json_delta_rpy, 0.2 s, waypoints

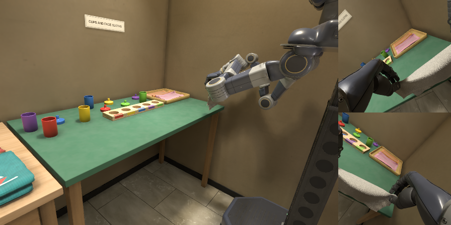R 518 -238 204, 17 4 -98, 99 0 17, 4, tips 15 35 125, 22 54 126, 4 55 125, -12 47 122, -28 49 110. L 521 -35 183, 18 -4 -98, -98 0 -18, 3, tips 15 -36 125, 21 -54 126, 4 -54 126, -13 -48 122, -28 -50 110. Base. Camera -6 1063 417, 58 -75 -33, -77 -63 7

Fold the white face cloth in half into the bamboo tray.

{"right": {"position": {"x": 0.9, "y": 0.2, "z": -0.3}, "rotation": {"roll": 0.0, "pitch": 0.1, "yaw": 0.0}, "grip": 0.00, "thumb": {"thumb_x": 0.6, "thumb_y": 3.9, "thumb_z": -0.8}, "index": {"index_x": -0.4, "index_y": -3.5, "index_z": -1.2}, "middle": {"middle_x": 0.1, "middle_y": -1.4, "middle_z": -0.7}, "ring": {"ring_x": 0.0, "ring_y": 0.8, "ring_z": 0.0}, "little": {"little_x": 0.1, "little_y": 0.0, "little_z": 0.0}}, "left": {"position": {"x": 0.9, "y": 0.3, "z": -0.5}, "rotation": {"roll": 0.0, "pitch": 0.1, "yaw": 0.0}, "grip": 0.00, "thumb": {"thumb_x": 0.1, "thumb_y": -1.9, "thumb_z": -0.4}, "index": {"index_x": -0.4, "index_y": 1.5, "index_z": -0.8}, "middle": {"middle_x": 0.0, "middle_y": 0.4, "middle_z": -0.1}, "ring": {"ring_x": 0.0, "ring_y": 0.1, "ring_z": 0.0}, "little": {"little_x": 0.1, "little_y": 0.0, "little_z": 0.0}}, "base": {"forward": -20.3, "left": 1.3, "turn_left": 0.0}}
